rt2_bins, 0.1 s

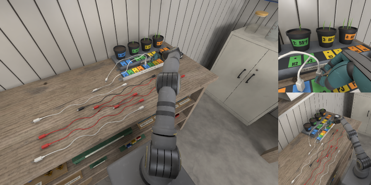R 619 -340 58, 43 53 -73, 77 -63 0, 1, tips 15 29 104, 14 47 106, 6 38 53. Base. Head -30 49. Camera 7 118 571, 57 -33 -75, -51 -86 0

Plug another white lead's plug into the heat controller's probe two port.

0 128 129 126 128 128 128 255 128 128 128 128 127 127 128 128 128 128 128 128 128 128
